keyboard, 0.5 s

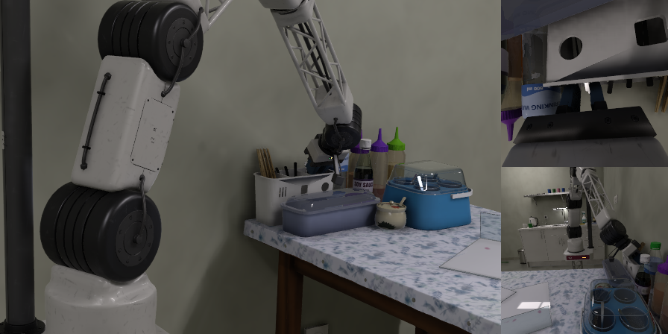R 189 427 2192, -29 72 63, -88 6 -46, 18. Camera 558, 1 19 98, 100 -4 0

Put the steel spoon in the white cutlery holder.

> d22 r53 s32 z40
